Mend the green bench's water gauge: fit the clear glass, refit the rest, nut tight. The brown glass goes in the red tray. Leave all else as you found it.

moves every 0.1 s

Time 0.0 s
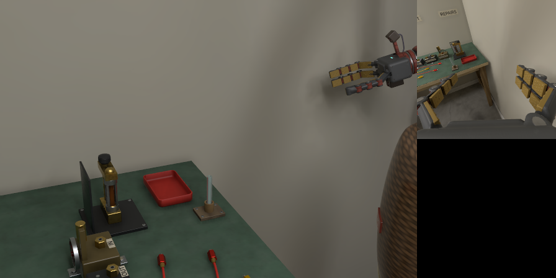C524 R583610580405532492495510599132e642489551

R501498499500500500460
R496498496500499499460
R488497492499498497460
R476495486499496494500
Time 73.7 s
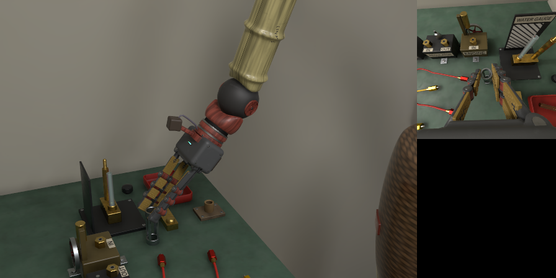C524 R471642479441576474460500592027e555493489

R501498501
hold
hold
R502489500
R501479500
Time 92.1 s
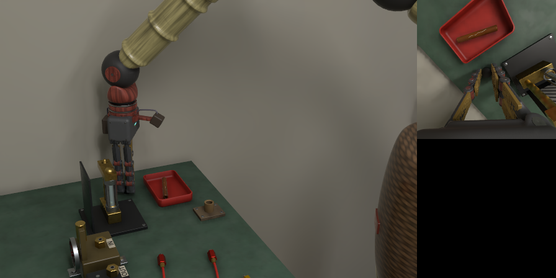C524 R450654529500600500488500401024e529518505

R501493500500497500492
R501486500500493500500
R501477500500488500504
R501471500500485500500
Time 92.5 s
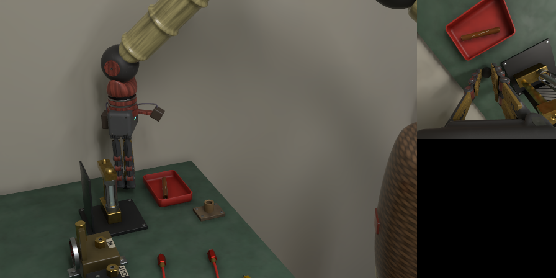C524 R450650529500600500498500400024e531515505

R501467500500484500500
R501467500500483500500
R501468500500483500500
R501469500500483499500
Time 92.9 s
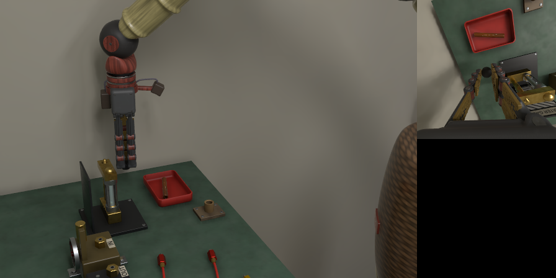C524 R450636529499600500523500403024e534507504

R501470500500483499500
R500471498499483500500
R500473495499483500500
R499476493500483500500
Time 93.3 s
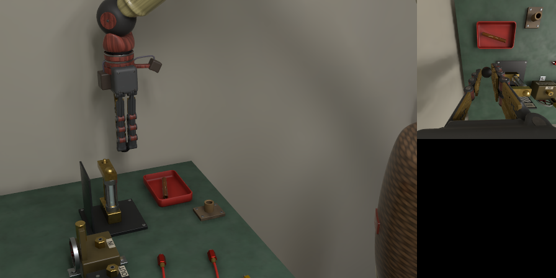C524 R450625528500600500548500412024e537500502

R497481490500483500500
R496484488500483500500
R495487485500483500500
R495490483500483500500
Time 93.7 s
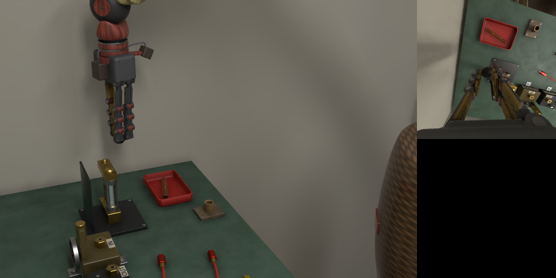C524 R448619523500600500566500425024e538498499

R494493480500483500500
R493495479500484500500
R493496478499483500500
R493496479499483501500
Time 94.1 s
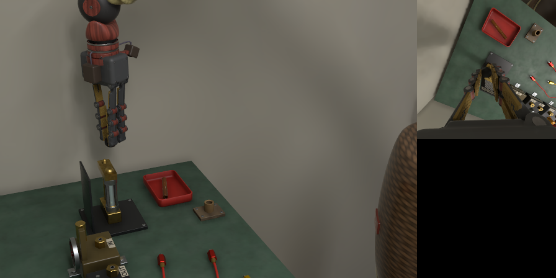C524 R444616513501600500585500447024e536498494

R494496481499485501500
R496498484500488501500
R498503491500493500500
R500507496500497500500
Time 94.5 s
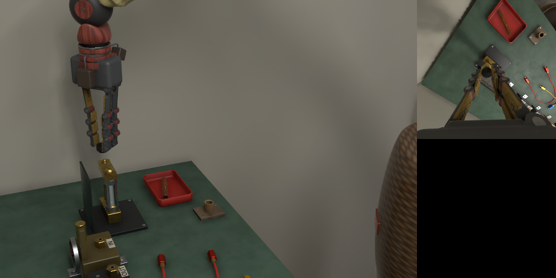C524 R442617506500600500593500463024e535499491

R501505500
hold
hold
R502498500
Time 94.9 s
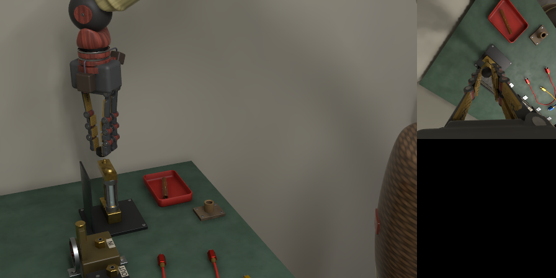C524 R441618506500600500593500464024e535500491

R502499500
R503502500
R504505501
R503505501
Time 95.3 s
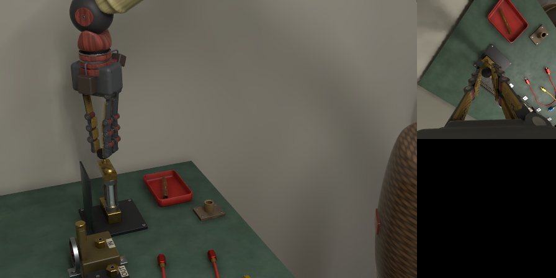C524 R442620506500600500593500464024e535500491

R502504501
R502504501
R502504501
R502503500
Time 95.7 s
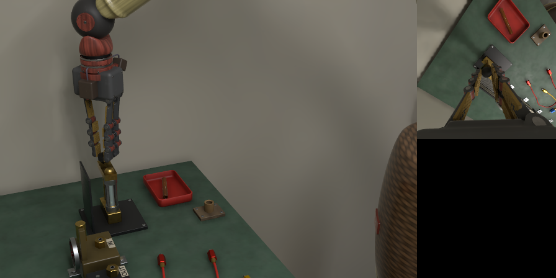C524 R442622506500600500593500463024e534501491

hold
hold
R502502500500516500500
R502502500500533500500
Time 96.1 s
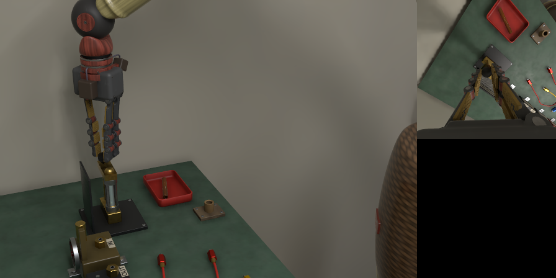C524 R442622506500600500590500455024e534501491

R502502500500545500500
R502502500500552500500
R501501500500555500500
R501501500500556500500
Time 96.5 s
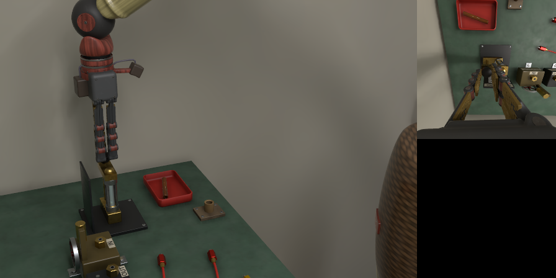C524 R442622506500600500537500407024e534502491

R501501500500556500500
R501501500500556500500
R501501500500556500500
R501501500500556500500
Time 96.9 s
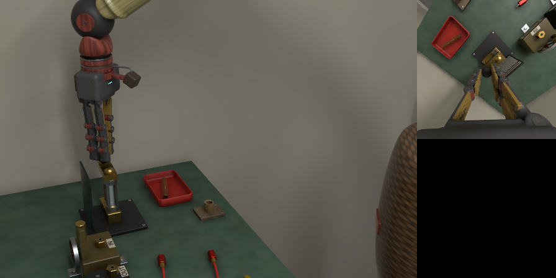C524 R442622506500600500457500410024e534502491

R501501500500556500500
R501501501500556501500
R501501501500556501500
R501501501500556500500
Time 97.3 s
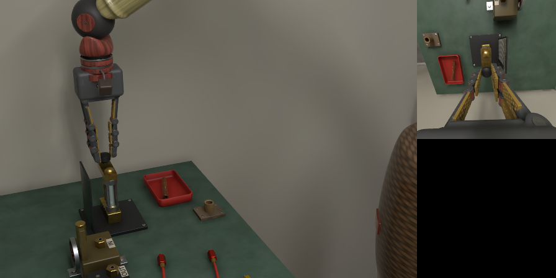C524 R442622506500600500405500470024e534502491

R501501501500556500500
R501501501501556500500
R501501501501556500500
R501501501501556500500
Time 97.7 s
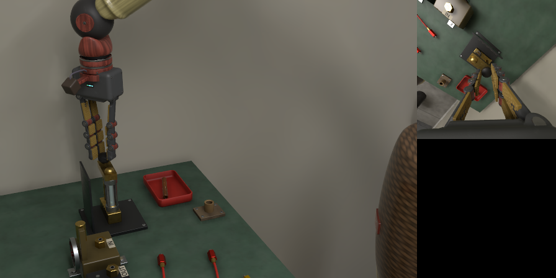C524 R442622506500600500409500541024e534502491

R501501501500556501500
R502501501500555501500
R502501501501549500500
R502501501501540500510
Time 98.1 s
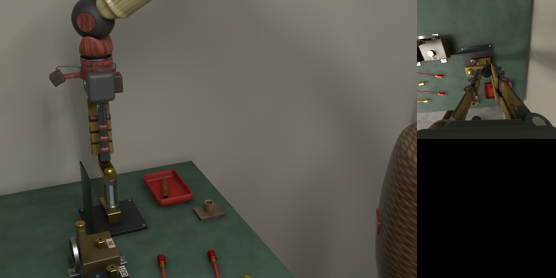C524 R442622506500600500474500597024e534502491

R502501501501523500500
R502500501500504500500
R502500501500484500500
R501497501500468501500
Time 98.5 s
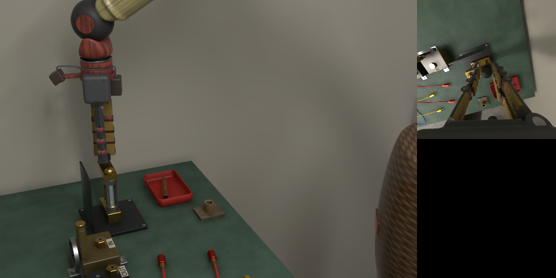C524 R442623506500600500489500599032e534502491

R502496501500456501500
R502496501500449500500
R502498501500447500500
R502499500500446500500
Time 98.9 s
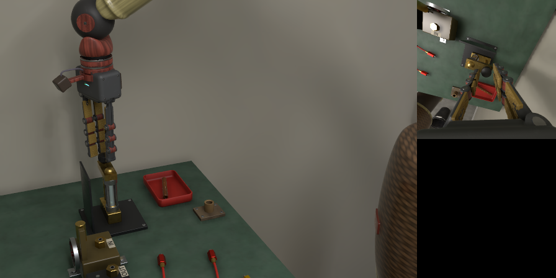C524 R442622506500600500423500563034e534502491

R501498500500446500500
R501497501499446500500
R502498501499446500500
R502498501500445500500
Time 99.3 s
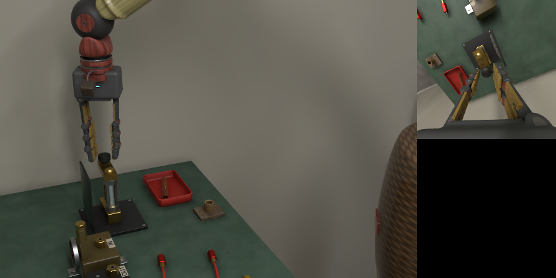C524 R442622506500600500400500498034e534502491

R501497501500445500500
R501497501499446500500
R501499501499446500500
R501499501500446501500
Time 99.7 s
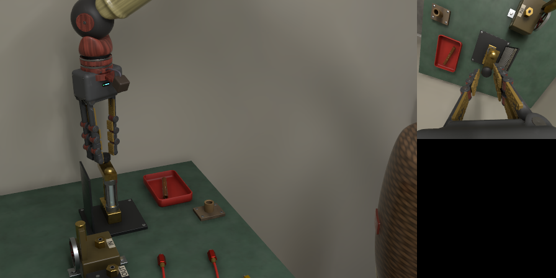C524 R442622506500600500441500419034e534502491

R502498500500446501500
R502497500500446500500
R502498501500446500500
R501499501500445500500
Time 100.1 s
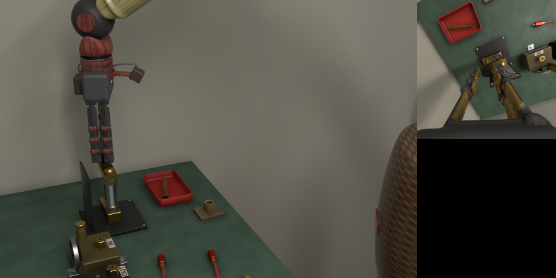C524 R442622506500600500517500402034e535502491

R501499501499445500500
R502499500499446500500
R502498501500446500500
R502498501500446500500
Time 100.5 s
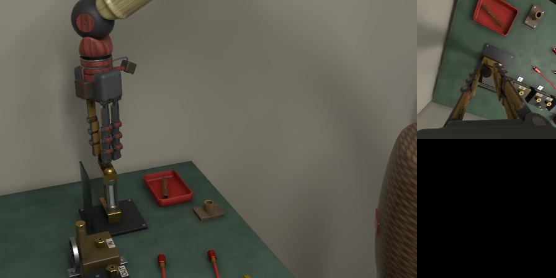C524 R442622506500600500584500445034e535502491

R501498500500446500500
R501499500499446501500
R501498501499445501500
R502498502500447500484
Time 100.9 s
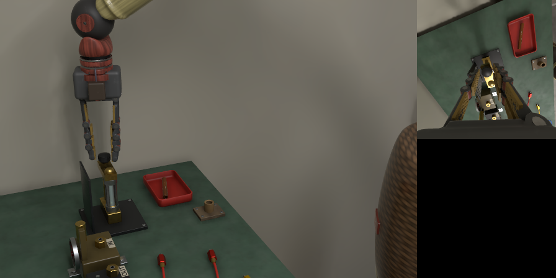C524 R442622506500600500597500523034e535502491

R502498501500453500500
R502498500500461500500
R501498500500477501500
Re491501502
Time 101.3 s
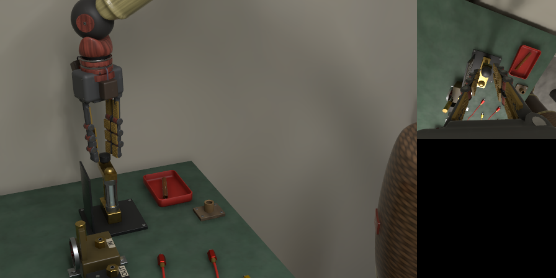C524 R442622506500600500571500571034e535502491

R502498501500499500500
hold
hold
hold
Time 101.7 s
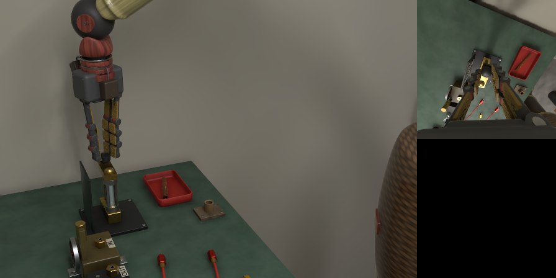C524 R442622506500600500570500572025e535502491

hold
hold
R502498501500500500493
R502498501500508500500
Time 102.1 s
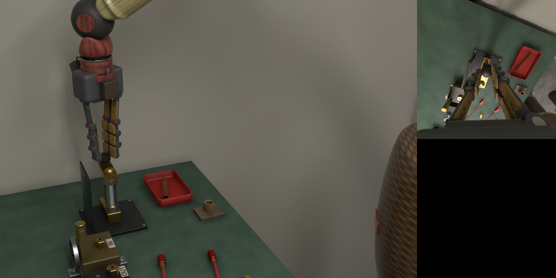C524 R442622506500600500570500572024e535502491

R502498501500523500500
R502498501500538500500
R502498501500548500500
R502498501500553500500
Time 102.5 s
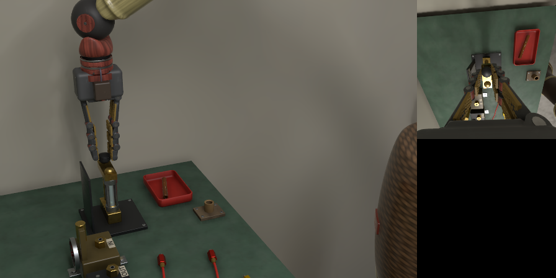C524 R442622506500600500596500529024e535502491

R502498501500555500500
R502498501500555500500
R502498501500555500500
R502498501500555500500
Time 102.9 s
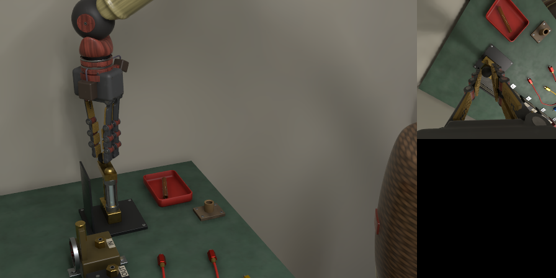C524 R442622506499600500591501459024e535502491

R502498501500555500500
R502498501500555499500
R502498500500555499500
R502498500500555500500
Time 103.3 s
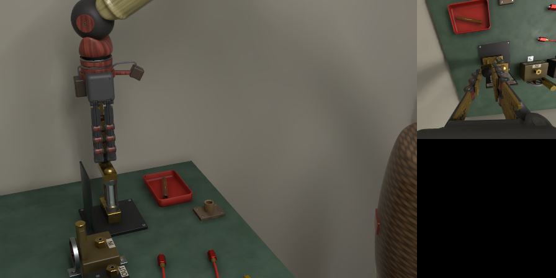C524 R442622506500600500523500403024e535502491

R502498500500554500500
R502498500500554500500
R502498500500555500500
R502498500500555500500
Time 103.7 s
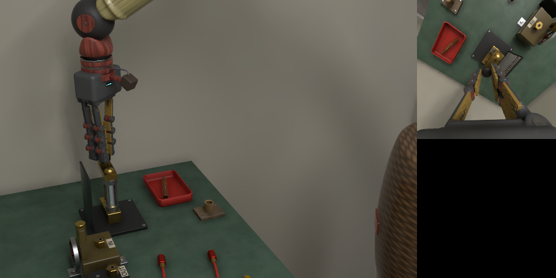C524 R442623506500600500445500417024e535502491

R501498500500555500500
R501498500500555500500
R501498500500554500500
R501498500500554500500
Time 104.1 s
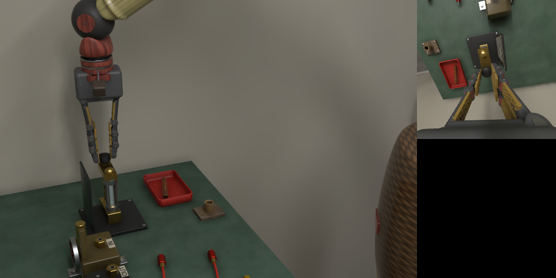C524 R442623506500600500401500483023e535503491

R501498500500555500500
R501498501501555500500
R501498501501555500500
R501498501500554500500
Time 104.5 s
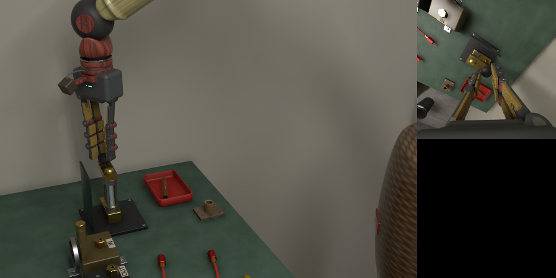C524 R442623506500600500420500560023e535503491

R501498501500554501500
R501498501500551500500
R501498501501545500500
R501498501501531500510
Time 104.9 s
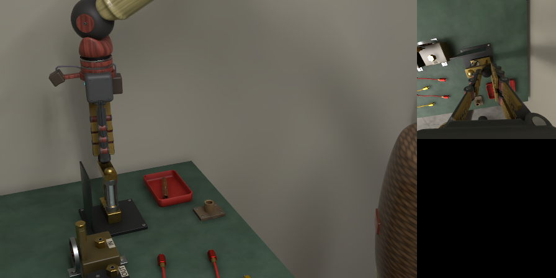C524 R442623506500600500482500598023e535503491

hold
R501498501500493501500
R501498501500475501500
R502498501500461500500
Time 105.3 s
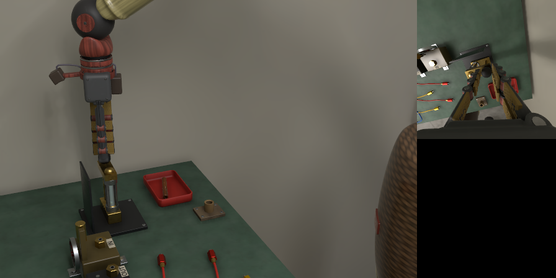C524 R442622506499600500477500597032e535503491

R502499500500452500500
R502499500500447500500
R502498500500446500500
R502498501500446501500
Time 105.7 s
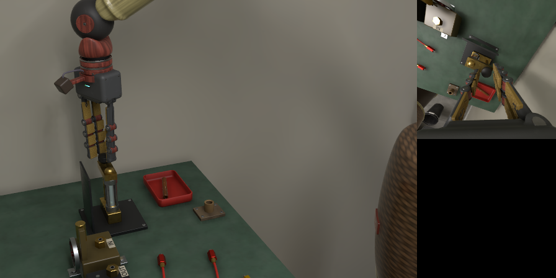C524 R442623506500600500417500555034e535503491

R502498501499445501500
R502499501499445500500
R502499501500446500500
R501499501500446500500
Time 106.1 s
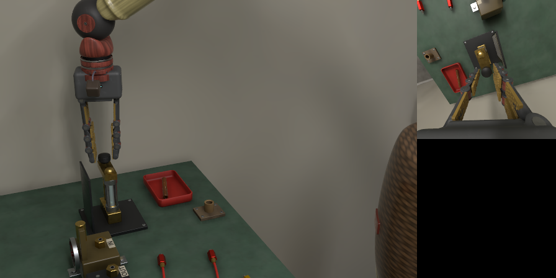C524 R442623506500600500403500477034e535503491

R501498500500446500500
R502498501500446500500
R502498501500445500500
R502498501500445500500
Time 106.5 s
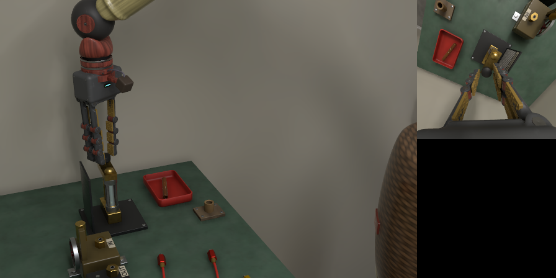C524 R442623506500600500450500414034e535503491

R501498500499446500500
R501498501499446500500
R501498501500446501500
R501498501500446501500
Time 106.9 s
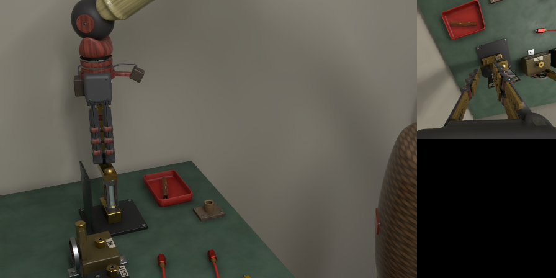C524 R442623506500600500528500404034e535503491

R502498500500446500500
R502498501500445500500
R501498501500445500500
R501498501499446500500
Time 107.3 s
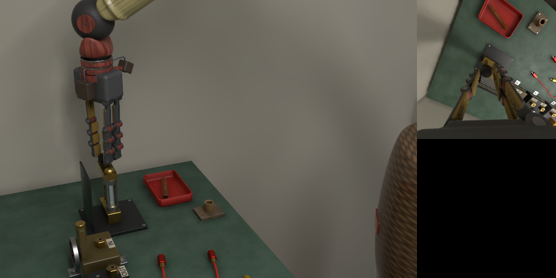C524 R442623506500600500589500454034e535503491

R501498500499446500500
R501498501500446501500
R502498501500446501500
R502498500500449500484
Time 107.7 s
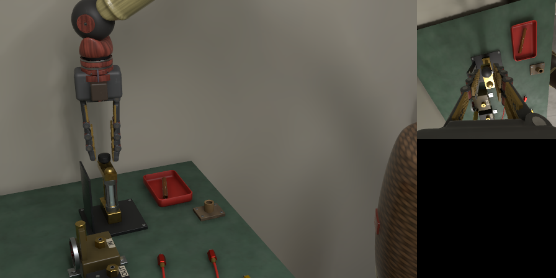C524 R442623506500600500594500533034e535503491

R501498500500456500500
R501498501500469500500
R502498501500485500500
R502498501
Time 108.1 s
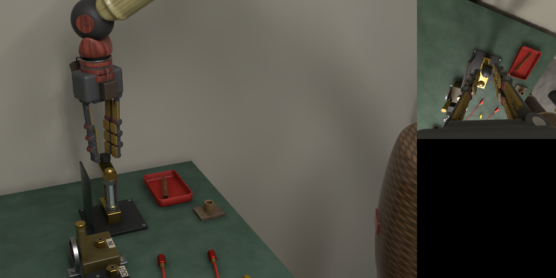C524 R442623506500600500569500572029e535503491

hold
hold
hold
R502498501499500500493
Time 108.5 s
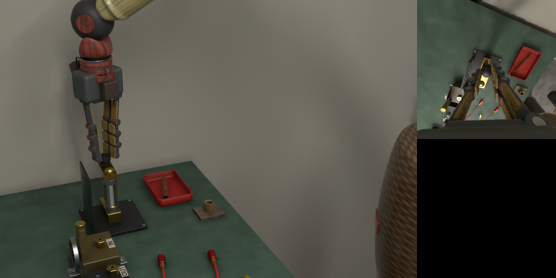C524 R442623506500600500569500572024e535503491

hold
R502498501500500500500
hold
hold
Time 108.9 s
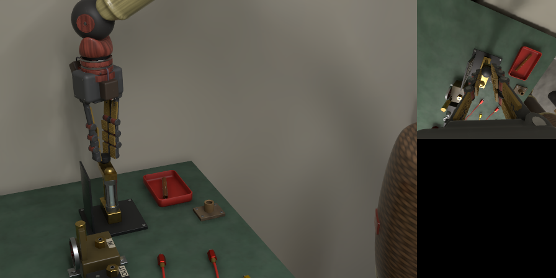C524 R442623506500600500569500572023e535503491

R502498501500516500500
R502498501500533500500
R502498501501545500500
R502498501501551500500
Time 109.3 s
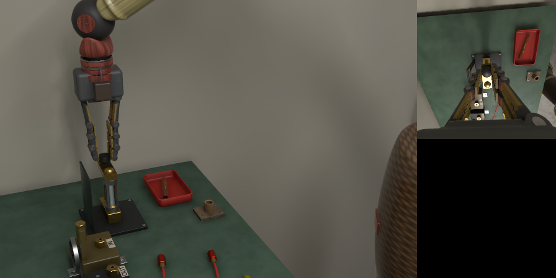C524 R442623506499600500596501529023e535503491

R502498501500554500500
R502498501500555499500
R502498501500555499500
R502498501500554500500
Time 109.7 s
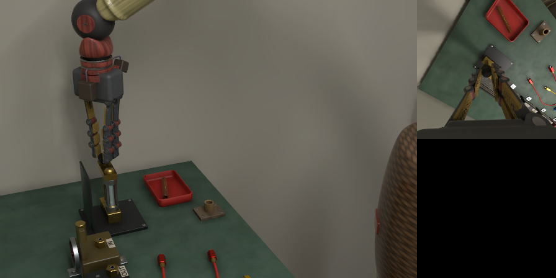C524 R442623506499600500587501450023e535503491

R502498501500554500500
R502498501500555500500
R502498500500555500500
R502498500500555500500
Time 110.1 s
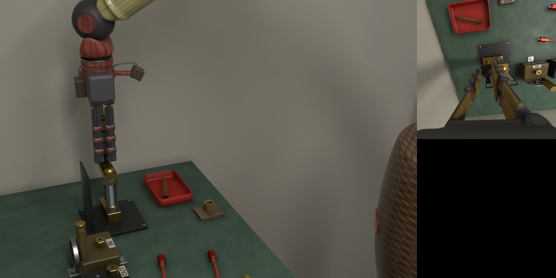C524 R442623506499600500523500403023e535503491

R502498500500555500500
R502498500500554500500
R501498500500554500500
R501499500500555500500
